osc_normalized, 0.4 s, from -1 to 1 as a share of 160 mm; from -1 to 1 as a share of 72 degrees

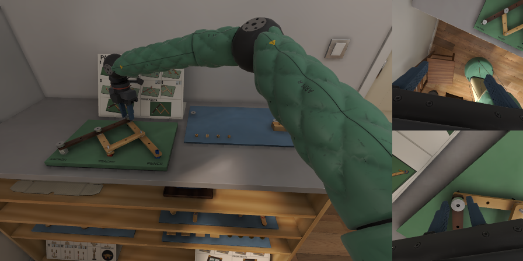R 867 210 67, 0 0 -100, -61 -80 0, 34. L 548 542 485, 0 0 -100, 0 -100 0, 110. Base. Head -6 34. Camera 150 -3 465, 82 -10 -57, -11 -99 1

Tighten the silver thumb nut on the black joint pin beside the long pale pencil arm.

[-0.001, 0.002, -0.004, -0.002, 0.002, 0.637, 0.38, -0.002, 0.002, 0.000, 0.000, 0.000, 0.000, -1.00, 0.000, 0.000, 0.000, 0.000, 0.000]
